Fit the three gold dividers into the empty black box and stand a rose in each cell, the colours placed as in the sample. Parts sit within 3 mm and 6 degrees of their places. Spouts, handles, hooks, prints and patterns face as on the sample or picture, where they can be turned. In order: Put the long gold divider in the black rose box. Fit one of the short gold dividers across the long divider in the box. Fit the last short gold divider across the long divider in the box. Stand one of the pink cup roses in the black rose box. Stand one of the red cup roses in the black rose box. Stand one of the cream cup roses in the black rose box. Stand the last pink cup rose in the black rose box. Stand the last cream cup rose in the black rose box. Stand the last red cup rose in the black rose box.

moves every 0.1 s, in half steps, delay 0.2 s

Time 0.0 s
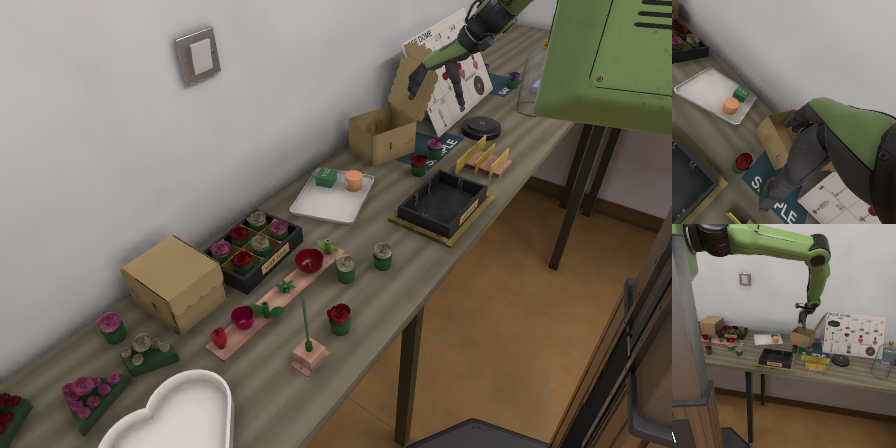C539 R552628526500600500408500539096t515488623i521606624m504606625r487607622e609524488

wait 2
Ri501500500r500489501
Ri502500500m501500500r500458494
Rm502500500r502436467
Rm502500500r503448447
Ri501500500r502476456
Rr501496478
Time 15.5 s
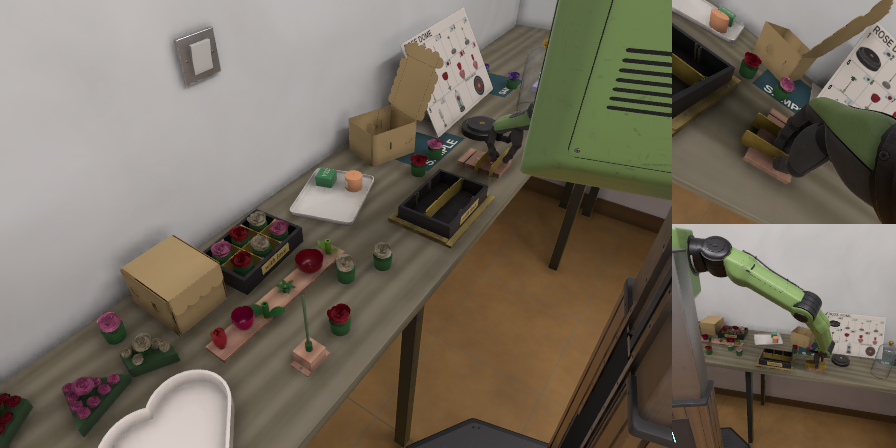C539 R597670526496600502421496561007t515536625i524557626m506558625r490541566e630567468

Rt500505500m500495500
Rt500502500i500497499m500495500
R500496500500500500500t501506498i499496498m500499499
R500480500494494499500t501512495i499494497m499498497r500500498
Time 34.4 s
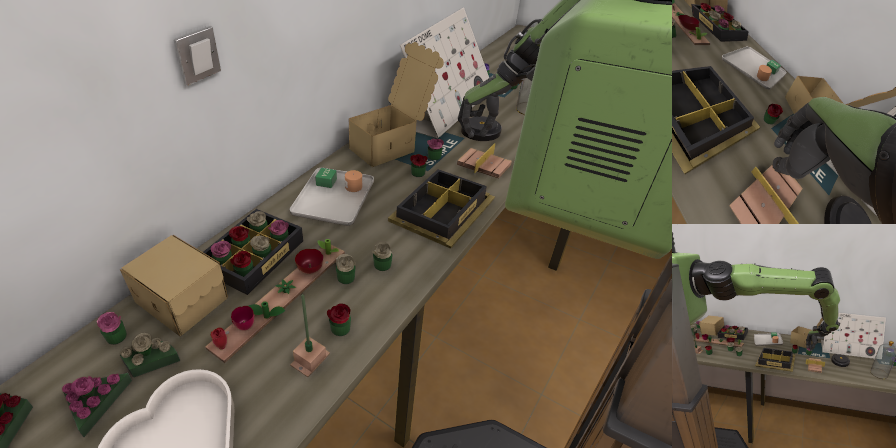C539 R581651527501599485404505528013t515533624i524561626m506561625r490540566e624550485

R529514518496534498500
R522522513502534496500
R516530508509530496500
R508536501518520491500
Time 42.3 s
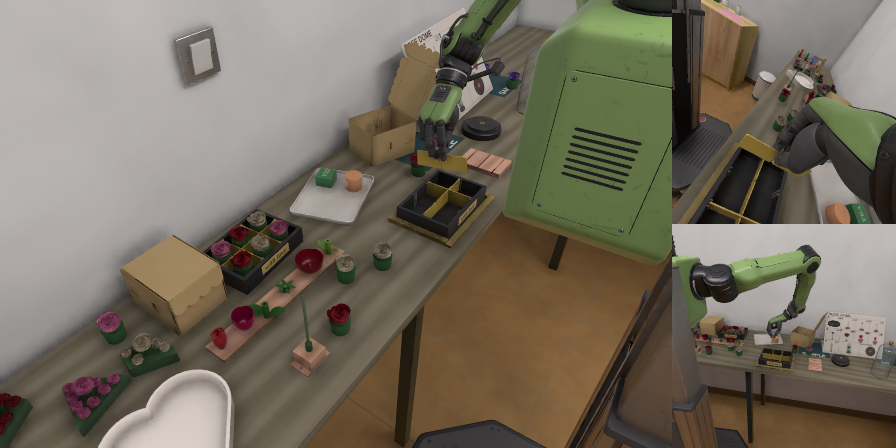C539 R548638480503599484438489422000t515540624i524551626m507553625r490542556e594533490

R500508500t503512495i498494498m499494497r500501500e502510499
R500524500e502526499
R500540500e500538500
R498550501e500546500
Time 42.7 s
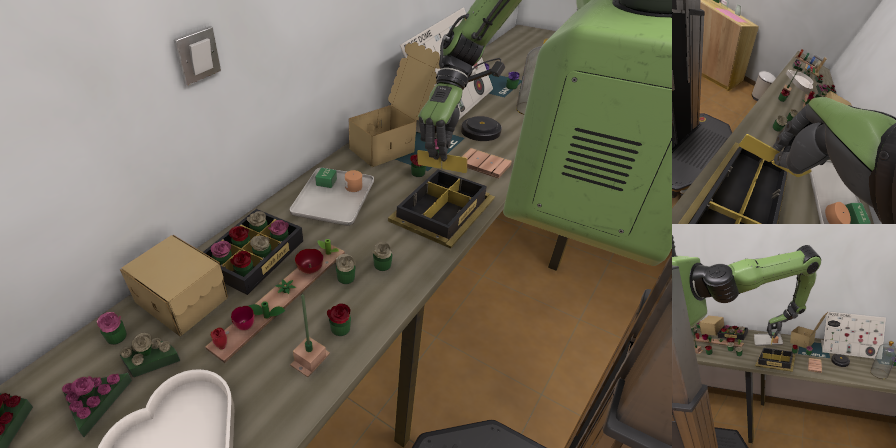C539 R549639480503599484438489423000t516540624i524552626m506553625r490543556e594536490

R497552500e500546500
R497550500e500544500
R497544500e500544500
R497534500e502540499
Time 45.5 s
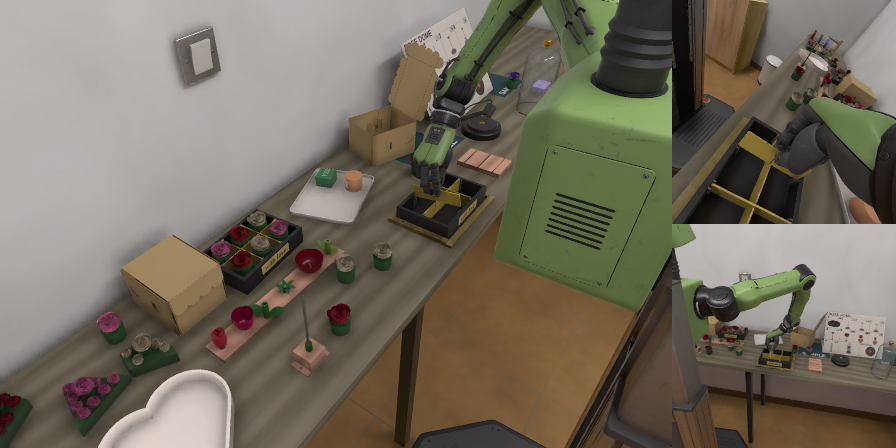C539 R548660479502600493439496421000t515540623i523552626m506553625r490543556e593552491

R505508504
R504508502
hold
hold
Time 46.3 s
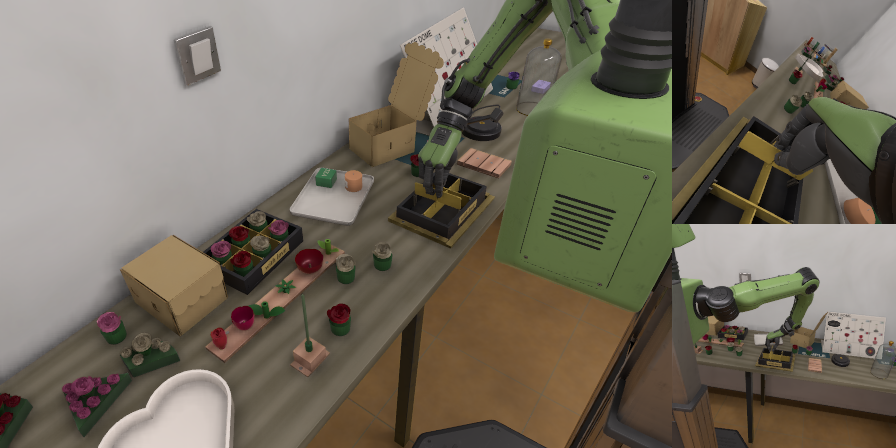C539 R548660478496600492439492421000t515540623i523552626m506552625r490543556e597554491

R503522500508502497500
R500518497508500497500t501510497i499494498m499493496
hold
R500504497502500499500
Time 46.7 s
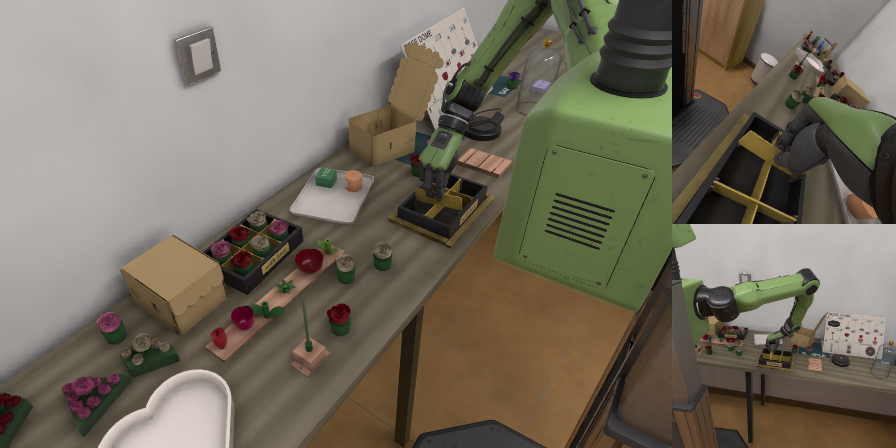C539 R549664479498600496437496422000t515540623i523552626m507553626r490543556e596554491

hold
hold
R502496503497502502500
R504492505494504505500
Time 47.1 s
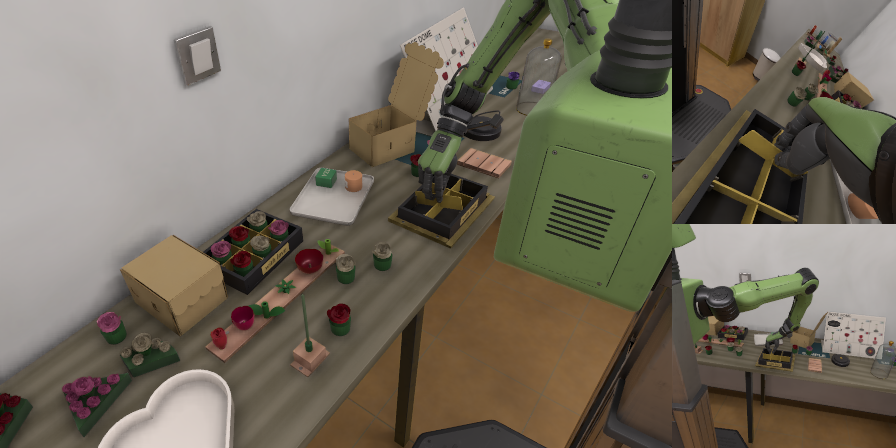C539 R549664478499600498437498422000t515540624i524551626m506553625r490543556e595554491

R504488505493504508500
R502486503493502508500
R501486504494500509500
R500488503496500508500
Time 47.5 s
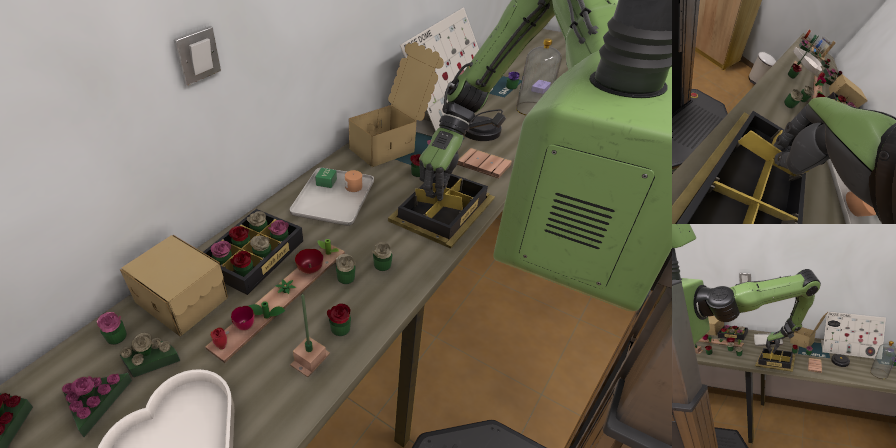C539 R549662479495600493436492424000t515540624i524552626m506553625r490543556e600555491

R501494502
R500498500498500501500
hold
hold
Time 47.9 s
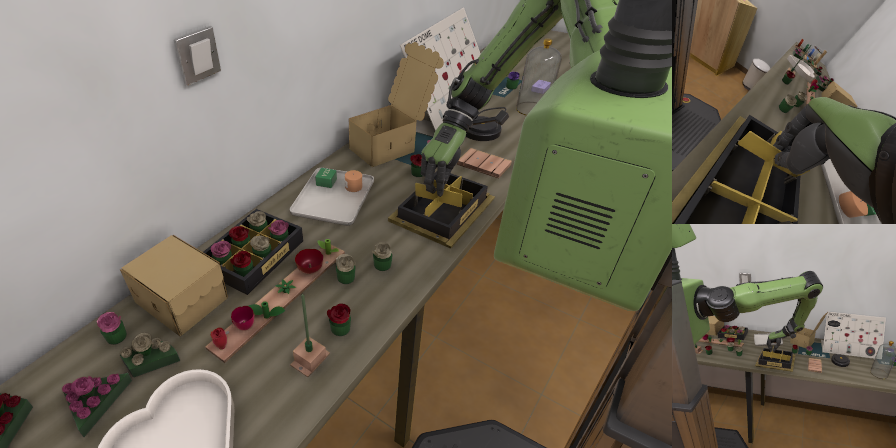C539 R549660480491599491436487424000t515540624i524552626m506553625r490543556e603556490

R500500500
hold
R499502498500504500500
hold
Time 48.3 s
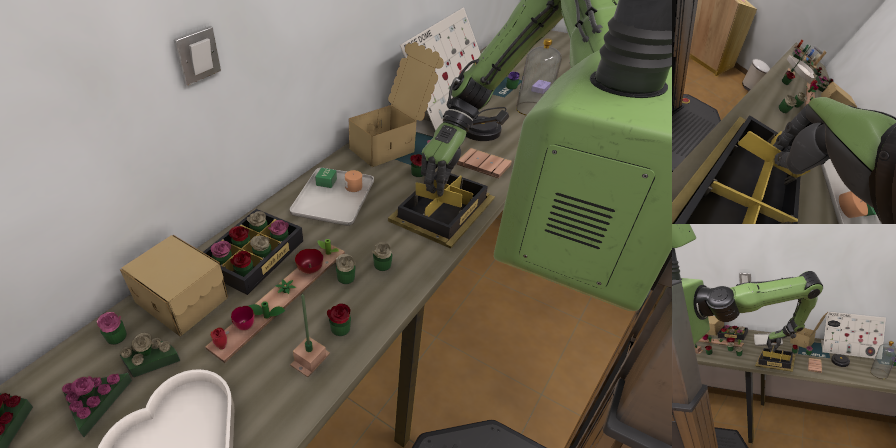C539 R549660480490599491436487424000t515540624i524552626m506553625r490543556e603556490

R499502498501502502500
R499504498502500503500
R500506497503500508500
R503506498503500510500
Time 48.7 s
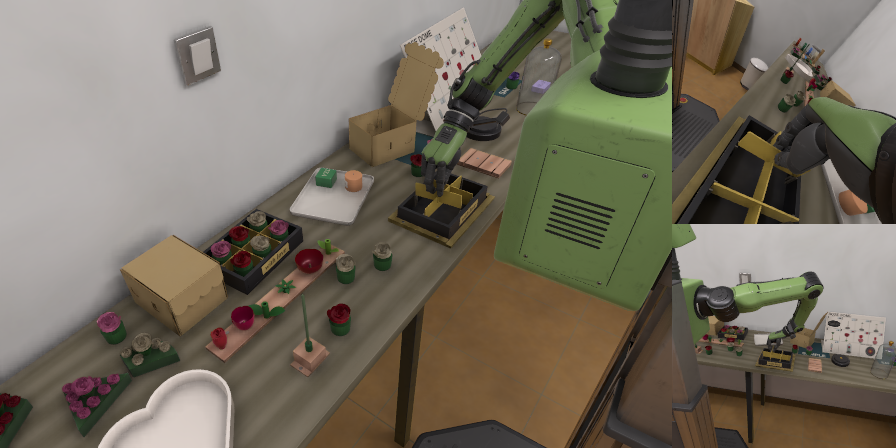C539 R549661479490599491435487425000t515540624i524552626m506553625r490543556e604556490

R505508496503500508500
R503506498502500506500
R502504499
hold
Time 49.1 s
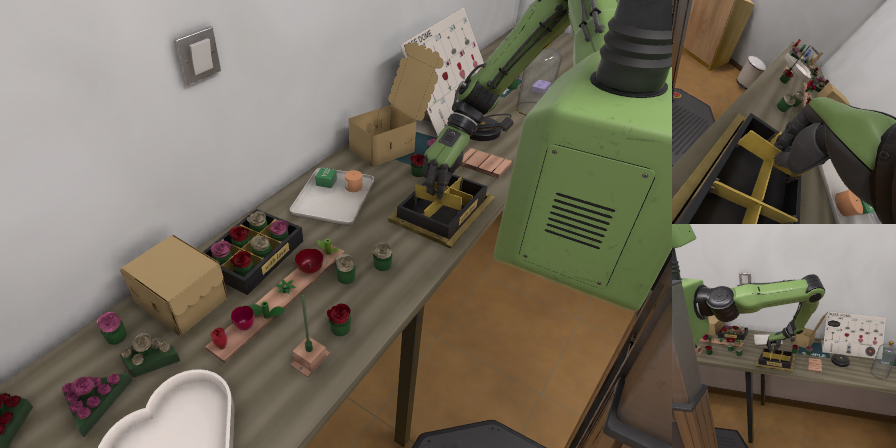C539 R549662479484598494436485425000t515540624i524552626m506553625r490543556e608559490

hold
R500500500
R500494500
R500490500t503510497
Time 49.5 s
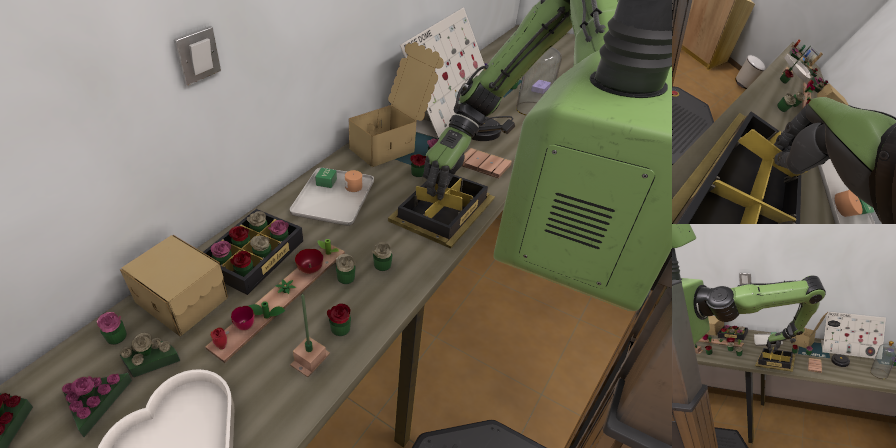C539 R549662479483598494436484425000t515540624i524552626m506553625r490543556e608559490

R500492500
hold
hold
hold
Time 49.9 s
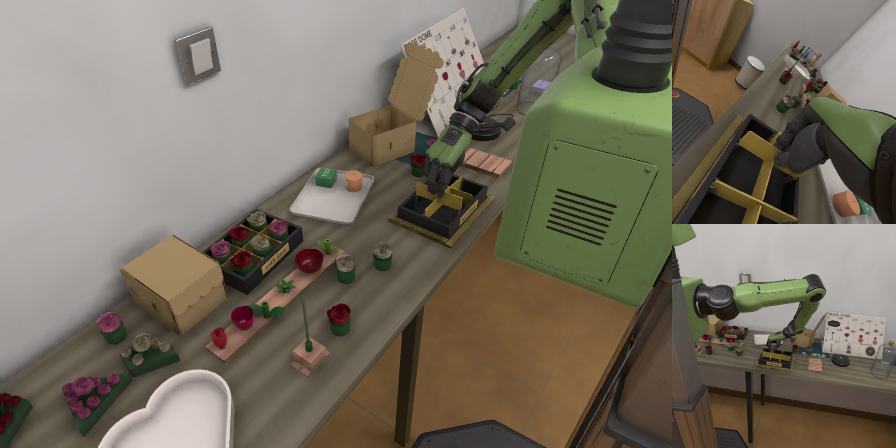C539 R549661479483598494436484425000t516540624i524552626m506553625r490543556e608558490

R500500500498510504500
R501500502496518508500
R503500500498514507500
R500502500501506504500
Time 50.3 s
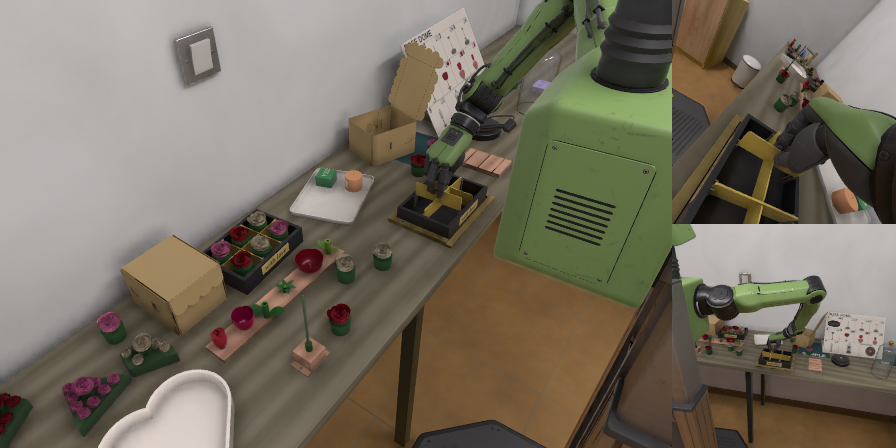C539 R549661479479598493432481430000t516540624i524552626m506553625r490543556e613560489

hold
hold
hold
hold
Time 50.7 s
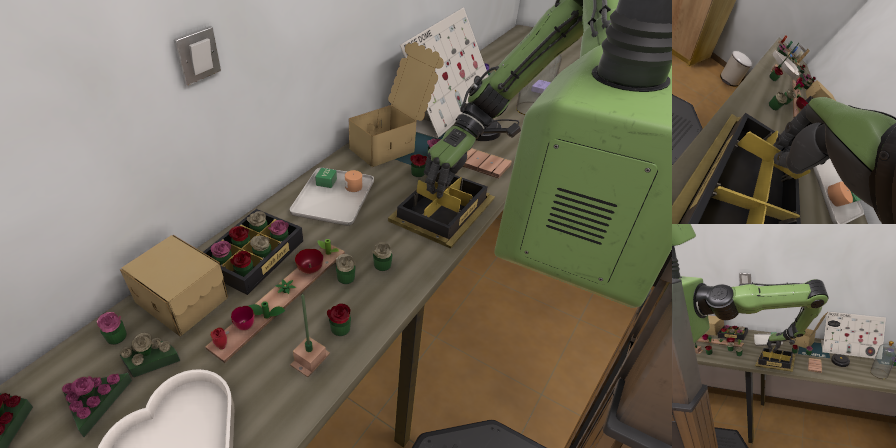C539 R549661479477597494430480431000t516540624i524552626m506553625r490543556e615561488

R504498499499498508500
R508498497499494516500
R508500497501490512500
R505500496505488504500
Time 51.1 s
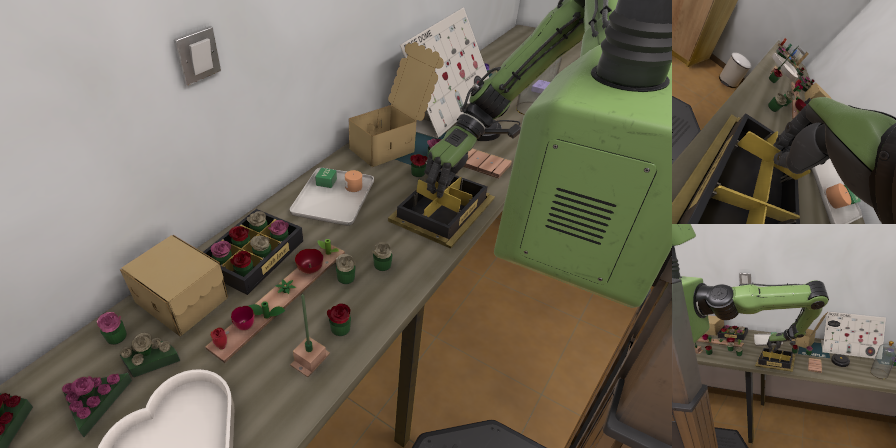C539 R550661479472596493433475430000t516540624i524552626m506553625r490543556e618563487

R499500496506488498500
R496502495504490495500
hold
R500500500
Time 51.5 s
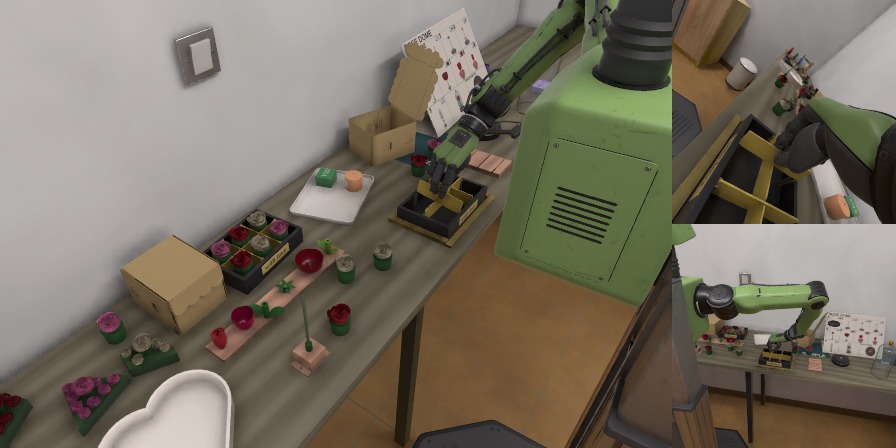C539 R550661478472596494439478424000t516540624i524552626m506553625r490543556e615562488

hold
Rt501510496i498493497
R499498498502500499500
R499500498503494498500
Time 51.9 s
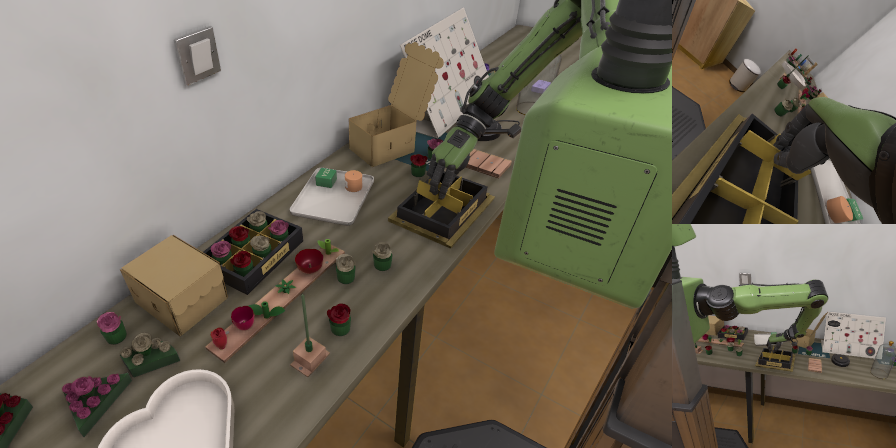C539 R550661478473596494439478424000t516540624i524552626m506553625r490543556e615562488

R500500497505488496500
R499500498504490495500
R499500498502496496500
R496504498502500493500
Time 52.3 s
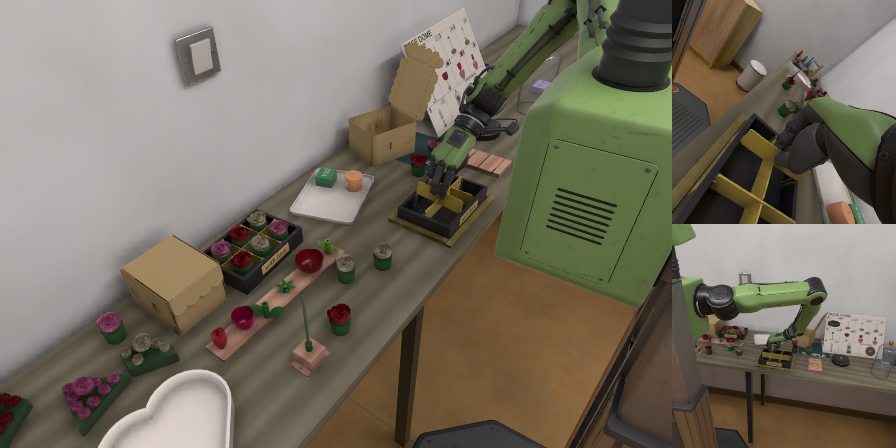C539 R550661478476597495444482419000t516540624i524552626m506552625r490543556e611559489

R493504498503502488500
R490506497504504485500
R490506497504506482500
R495504496503504488500
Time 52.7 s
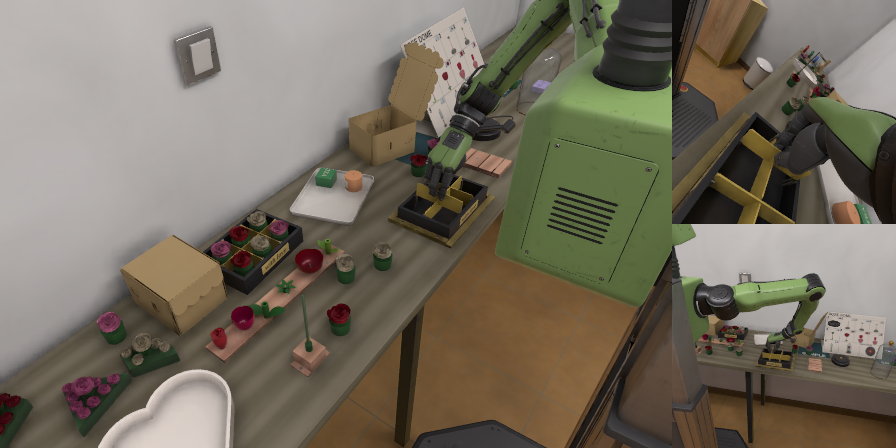C539 R549662478483599498441488420000t515540624i524552626m506552625r490543556e605556490

hold
hold
R500502500500502500500
R501504502
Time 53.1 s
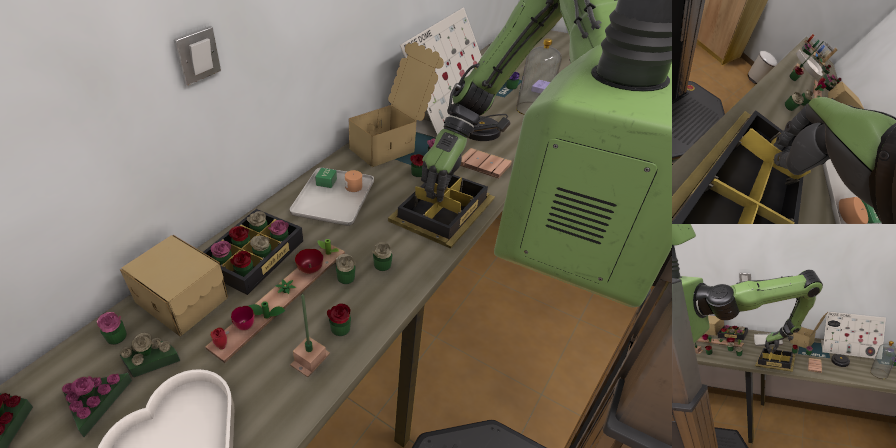C539 R549663478489599499439493421000t515540624i524552626m506552625r490543556e602555491

R500506500502502499500
R500508500505502496500
R500508500505500496500
R500506500503500498500
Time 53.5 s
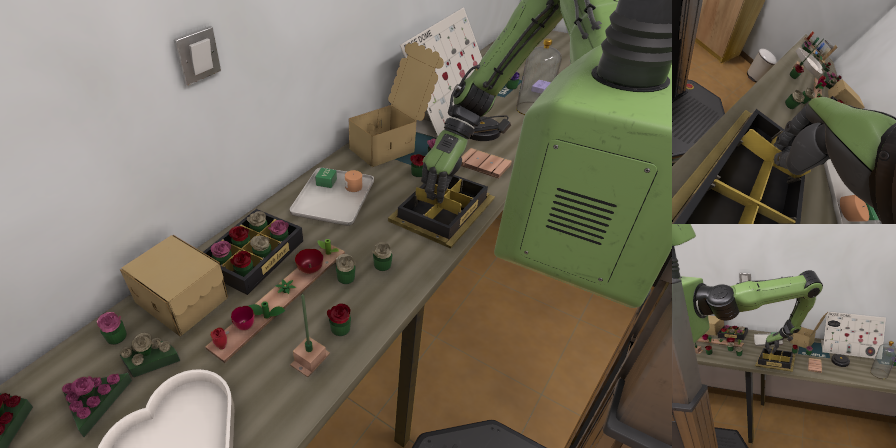C539 R549664478490600501438495422000t515540624i524552626m506552625r490543556e601555491

hold
R501504502502500499500
hold
hold
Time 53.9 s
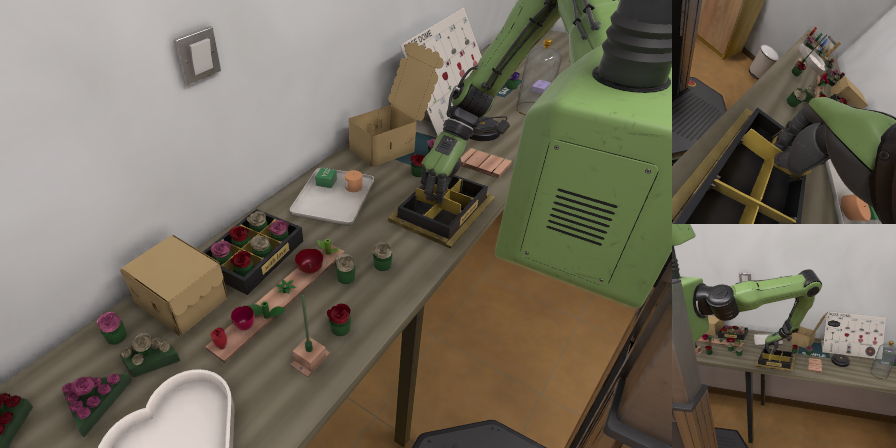C539 R549665478491600503438497422000t515540624i524551626m506552625r490543556e600554491

Rt501508498i499495498m500496498
Rt500503499i500498499m500499499
Rt500499500i500501500m500501500
R501500502t500498500i500502500m500502500
R498486501492498496500t500497500i500504500m500503500
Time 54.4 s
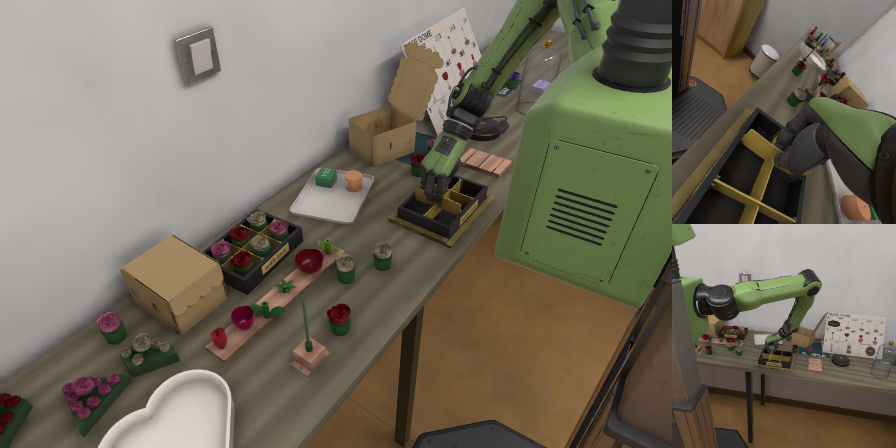C539 R549665478492600503438497422000t515539624i524552625m506552624r490543556e600554491

R494474499484498492500t500496500i500504500m500504500
R491476492488498494500t500495500i499508500m500506500r500498504
R490486483t500497500i499506500r500499505
R492494486r500499505
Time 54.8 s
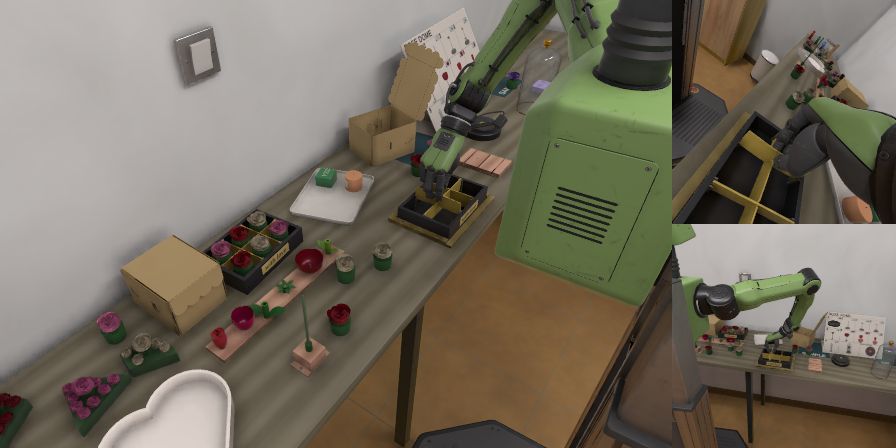C539 R548661477495600496439494421006t515535624i524556625m506556625r490543556e597552491

Ri500501500m500502501r500499505
R500500500r500499505
Rt500500501r500499504
hold
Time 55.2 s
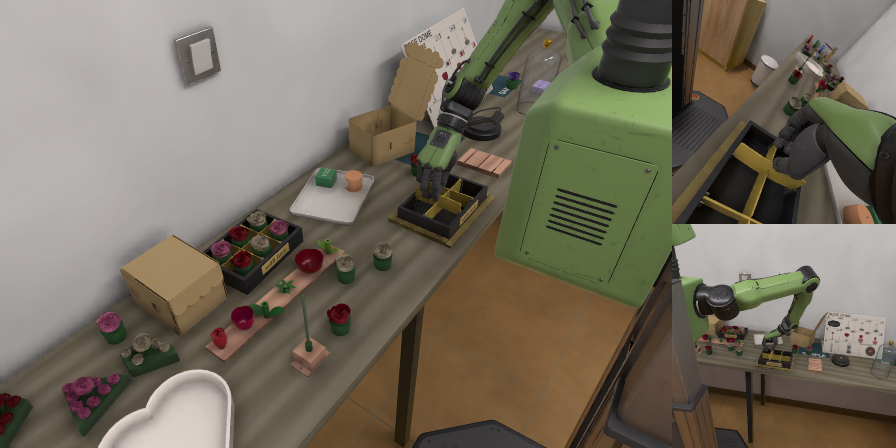C539 R547660475496600495439494421013t515533624i523561625m506561625r490541563e596551490

R502506499
R502514499e500514500
R500516500e500516500
Rt500498500
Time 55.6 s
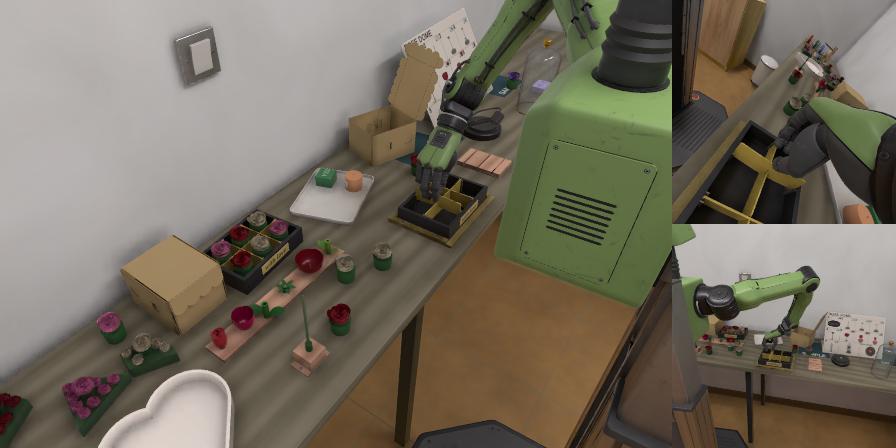C539 R547661475495600495439494421012t515534624i524561625m506561625r490540566e596553490

hold
Rt500497500
hold
Rt499497501
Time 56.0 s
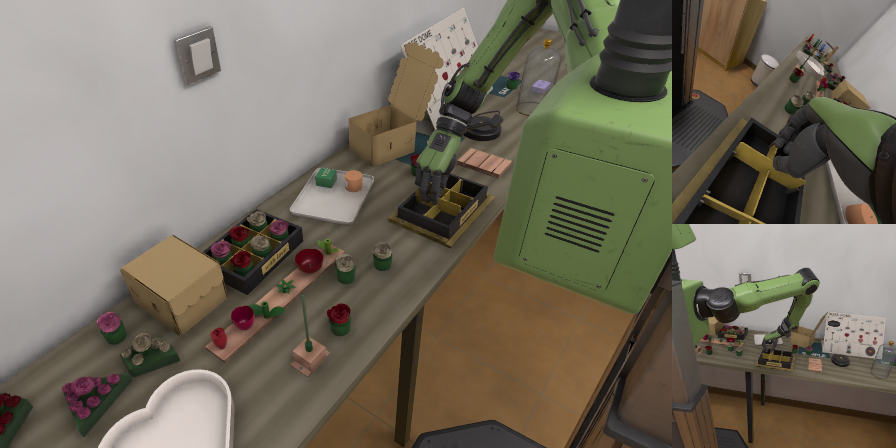C539 R547662475496600495439494421011t515535624i524561625m506561625r490540566e596554490

Rt499497501
R503504500
R504506502t499496501
R506510501501502502500
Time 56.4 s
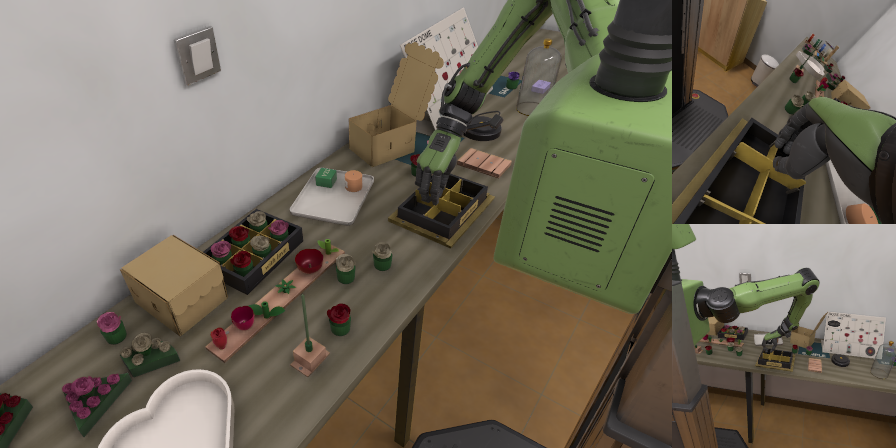C539 R547662475496600495439494421012t515534624i524561625m506561625r490540566e596554490

R504512499502502503500t500496502
R504514499505500504500
R503516500507500502500
R502516499508502504500t501496501
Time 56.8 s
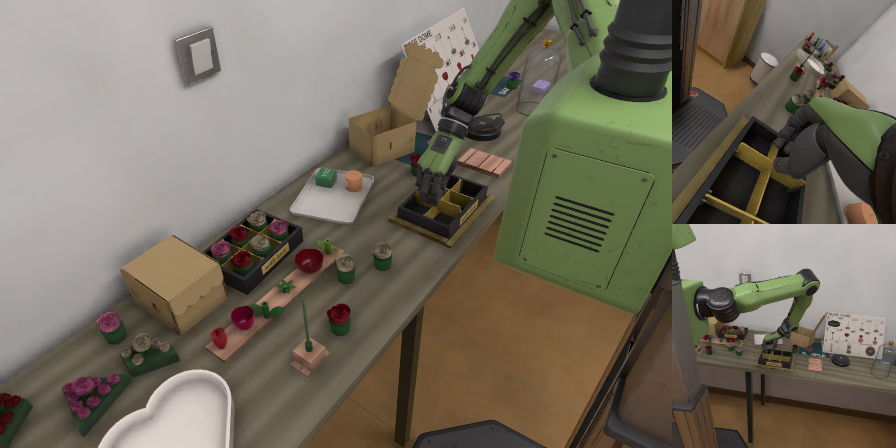C539 R547664475494600498439495421013t514533624i524561625m506561625r490540566e597555491

R503516498508502504500
hold
hold
R500486503491492502500t501494501i500501500m500501500
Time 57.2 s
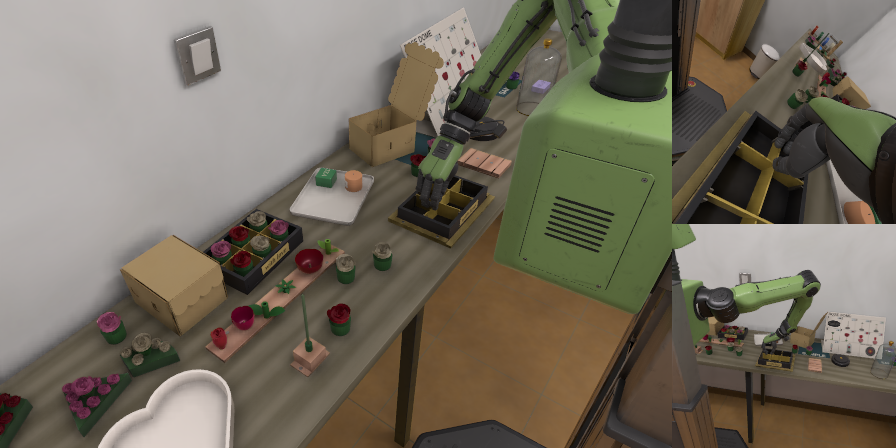C539 R547666475492600504438498422012t515533624i524561625m506561625r490540566e599555491

R497466502481486502500t501485501i500510500m500510500
R496454505478484501500t500481499i500518500m500518500
R500450503480482500500t500486499
R501450502482482499500t500493499
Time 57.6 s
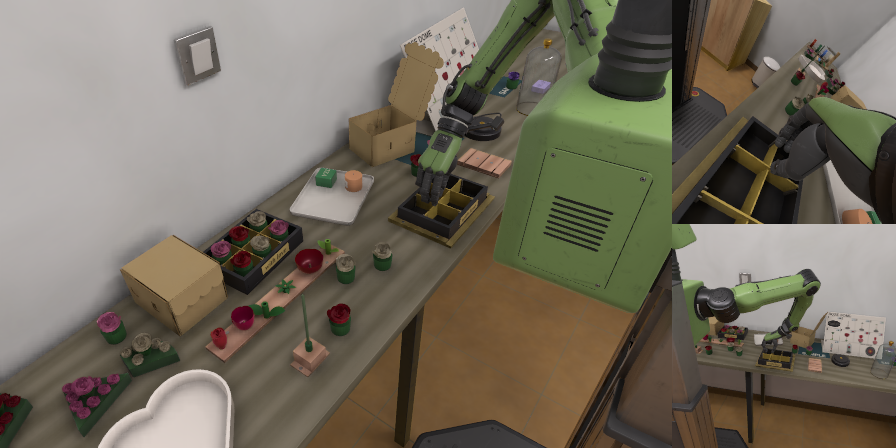C539 R546660475491599492445489417034t515521625i524569626m506570626r490540566e597553490

R501456502484484499500t500499500
R503474500490490500500
R502490499
hold
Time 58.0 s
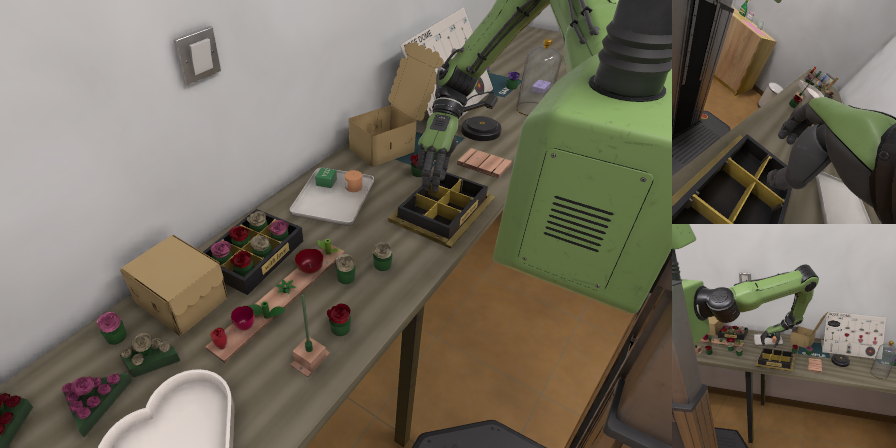C539 R547651475493598480454479413050t515514625i524579625m506579626r490540566e595550490

hold
hold
B500500507
B500500519
B500500533
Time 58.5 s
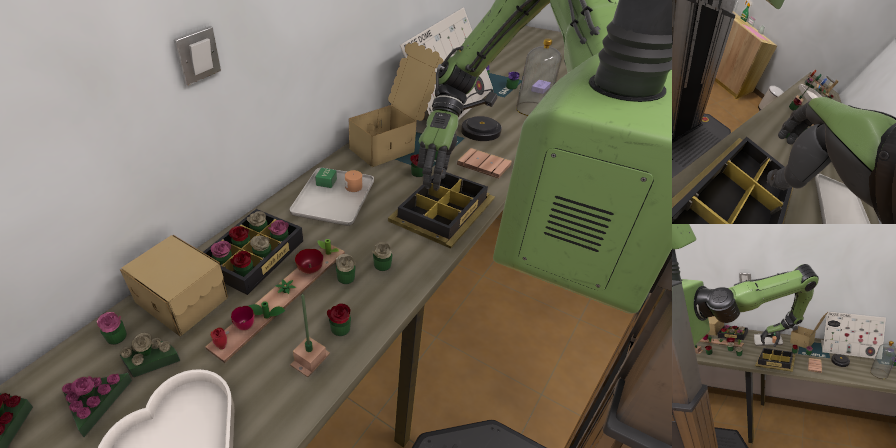C539 R547651475493598480455479413050t515514625i524579625m506579626r490540566e594550490

B500500544
B500500555
R499500498 B500500563
B500500570
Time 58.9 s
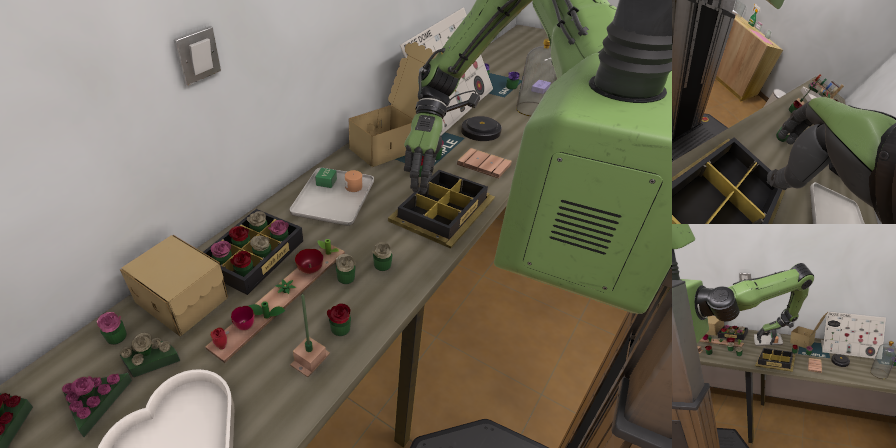C539 R535651471495598479464479409050t515514625i524579625m506579626r490540566e578550491

B500500573
B500500574
B500500573
B500500570
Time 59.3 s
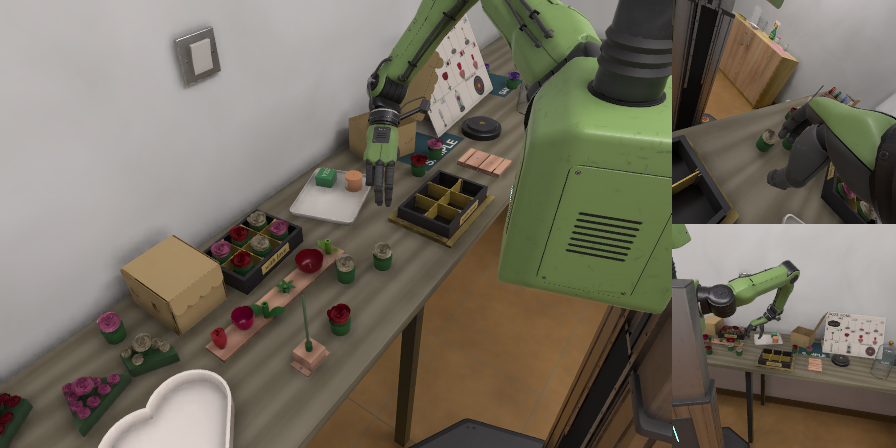C539 R513651459500598479485479403050t515514625i524579625m506579626r490540566e550550487

B500500564
B500500556
B500500546
B500500534
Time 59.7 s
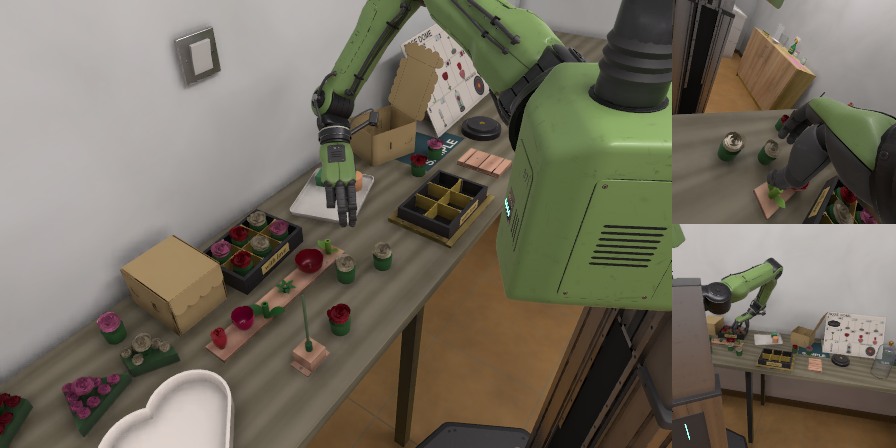C539 R494651443504598479505479402050t515514625i524579625m506579626r490540566e526550479

B500500521
hold
R501500502
hold
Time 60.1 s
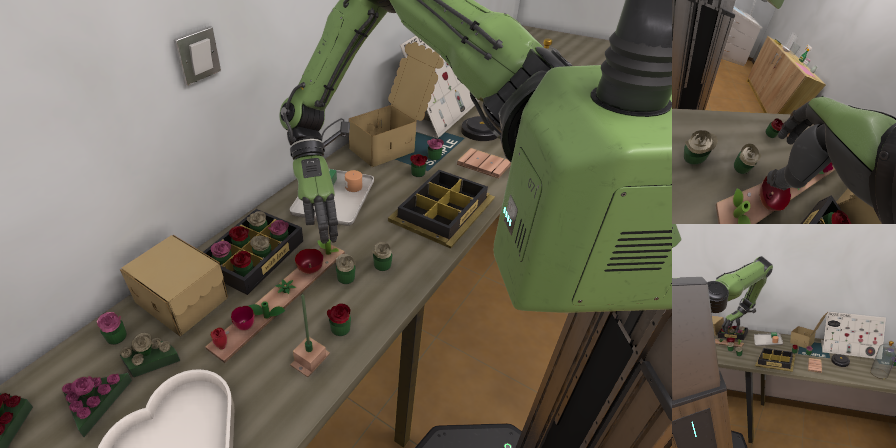C539 R487651435506598480514479403050t515514625i524579625m506579626r490540566e517550475

hold
hold
hold
R500494500
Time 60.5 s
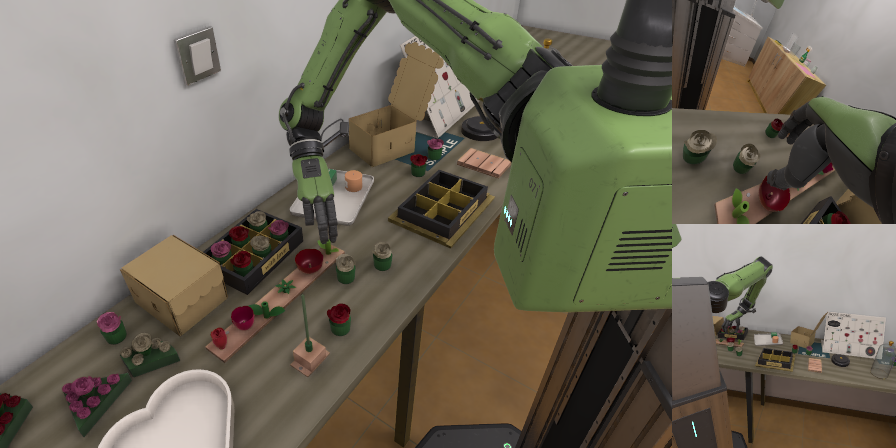C539 R487651436506598480514479403050t515514625i524579625m506579626r490540566e518550475

R500482500e500482500
R500466500e500468500
R502456499e500458500
R502454499e500456500
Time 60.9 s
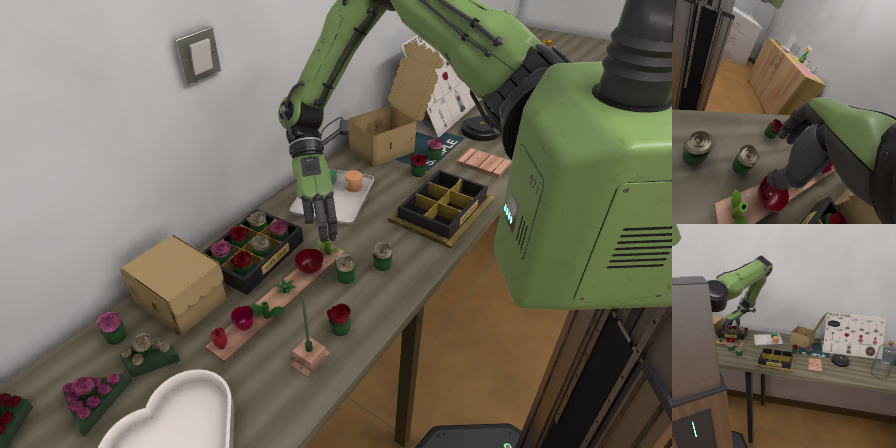C539 R487648436506598480514479403050t515514625i524579625m506579626r490540566e518546475

R502460499e500460500
R500474500e500474500
hold
R500500500
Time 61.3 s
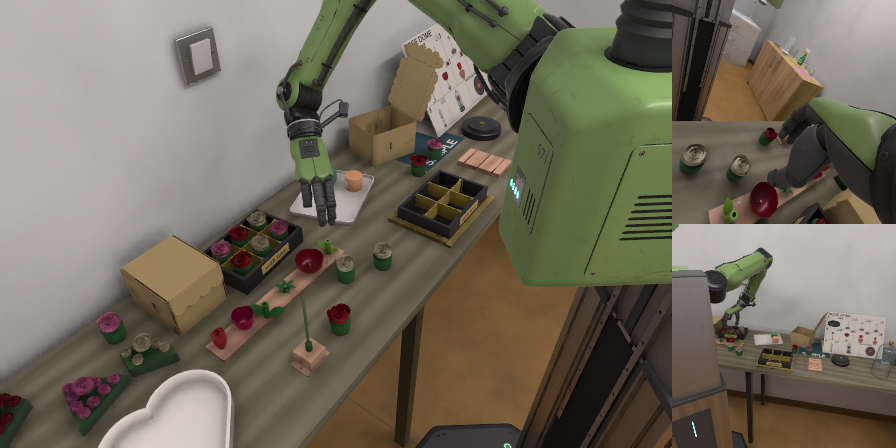C539 R487639435506598480514479403050t515514625i524579625m506579626r490540566e518538475

hold
hold
R497506500498514504500
R496514501497528510500
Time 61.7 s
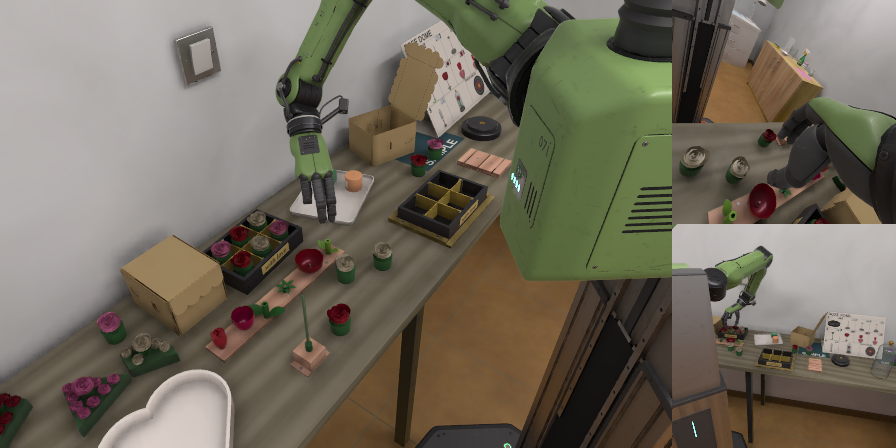C539 R487638436506598480514479403050t515514625i524579625m506579626r490540566e518538475

R493516500496534511500
R492516499494534512500
R489516496494534512500
R488514497496534511500
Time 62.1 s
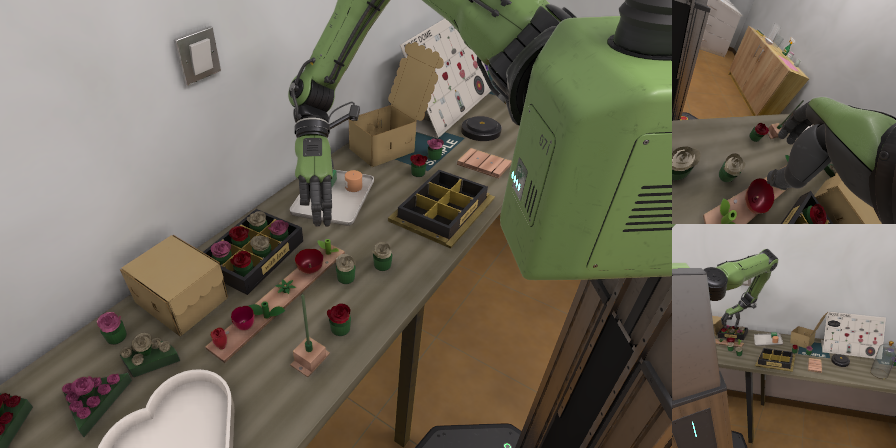C539 R486641436496597477495477403050t515514625i524579625m506579626r490540566e529544483

R486514498494534509500
R488514497493532510500
R486514498494532512500
R486512498496534511500
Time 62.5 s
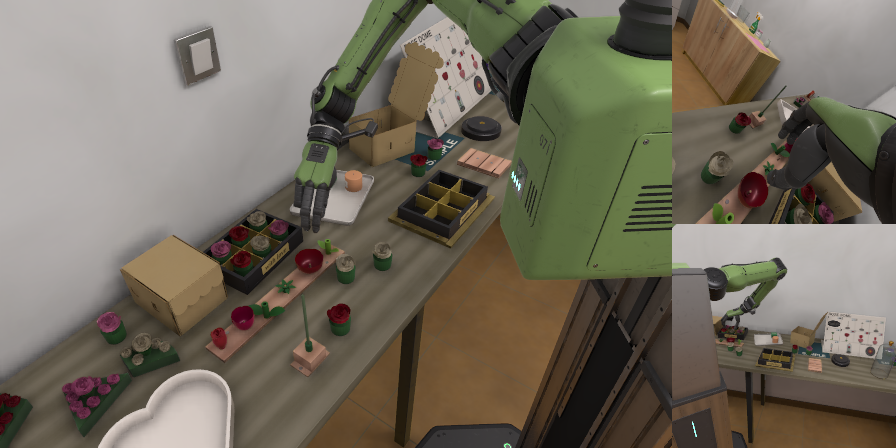C539 R482644435482595476472471408050t515514625i524579625m506579626r490540566e542554488

R485510496494534509500
R483508498493532510500
R480508497493532510500
R482508499494534512500
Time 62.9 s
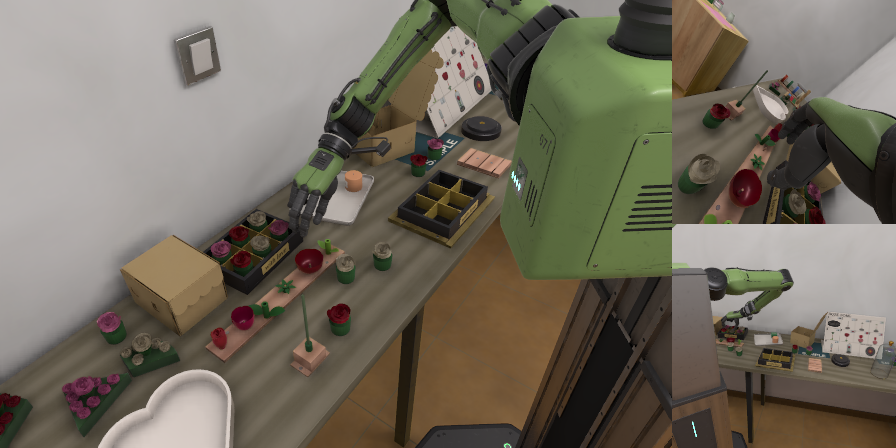C539 R479647434469592478453464419050t515514625i524579625m506579626r490540566e554566490

R482506499494534512500
R480502497493532510500
R478502497493532510500
R475502496496534511500
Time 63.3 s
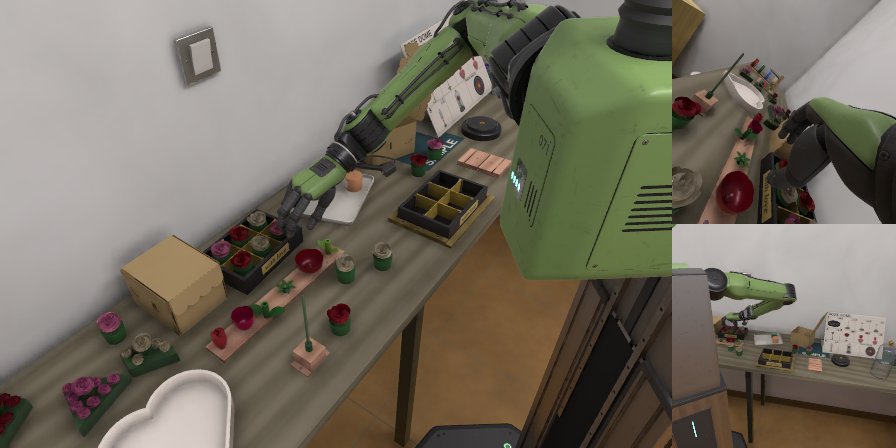C539 R474648435456588483438456435050t515514625i524579625m506579626r490540566e566581488

R473500498496534511500
R470496497494532512500
R468494497493534510500
R464494495494534509500
